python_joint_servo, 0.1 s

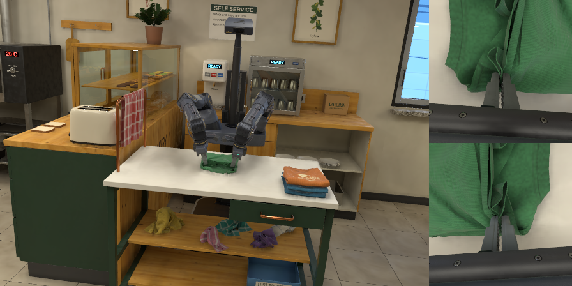R joints 4 80 35 35 -38 91 -71, 611 -84 818, -31 20 -93, 95 4 -31, 4. L joints -6 76 3 39 -7 83 -73, 603 62 816, -30 -22 -93, -95 -4 31, 3. Torso joints 493. Base. Camera 2509 166 1452, -96 -11 -27, -13 99 6
right.servo_j([0.061, 1.396, 0.605, 0.603, -0.671, 1.586, -1.235])
right.gripper.move(0.004)
left.servo_j([-0.112, 1.324, 0.054, 0.678, -0.129, 1.455, -1.278])
left.gripper.move(0.003)
torso.move(0.493)
base.move(0.000, 0.000, 0.000)

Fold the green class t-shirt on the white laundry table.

right.servo_j([0.064, 1.388, 0.603, 0.623, -0.675, 1.569, -1.229])
right.gripper.move(0.014)
left.servo_j([-0.111, 1.316, 0.056, 0.696, -0.129, 1.434, -1.281])
left.gripper.move(0.018)
